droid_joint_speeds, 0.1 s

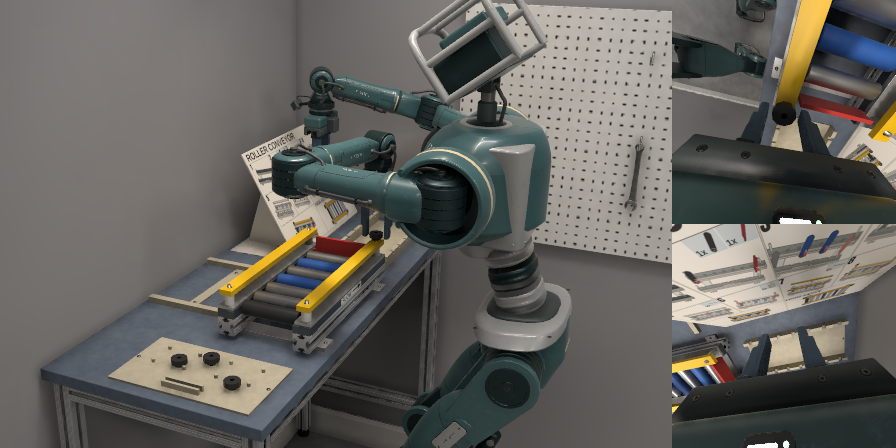R joints 91 48 -74 75 -95 106 27, 540 -342 1020, 0 -1 -100, -2 -100 1, 38. L joints 90 -4 -90 102 -90 89 -162, 291 -109 930, 0 0 -100, 100 3 0, 42. Torso joints 364. Base. Camera -318 1537 1586, 37 -86 -34, -92 -40 1

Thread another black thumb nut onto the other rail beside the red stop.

[0.00, 0.00, 0.00, 0.00, 0.00, 0.00, 0.00, 0.66, 0.16, 0.05, 0.20, 0.05, 0.20, 0.15, 0.18, 0.62, 0.000, 0.000, 0.000, 0.00]
